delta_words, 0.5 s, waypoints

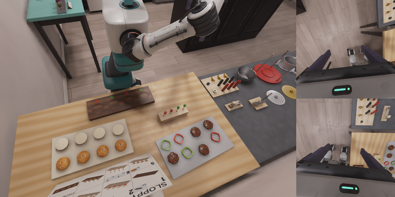R 297 452 752, 0 100 0, 22 0 -98, 128. L 267 441 1067, 0 100 0, 22 0 -98, 128. Base. Camera 736, 4 84 54, 100 -5 0

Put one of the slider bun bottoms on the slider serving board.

R right 1 down 1 near 1 tipaway 0 L right 2 near 1 tipaway 0 B499500441
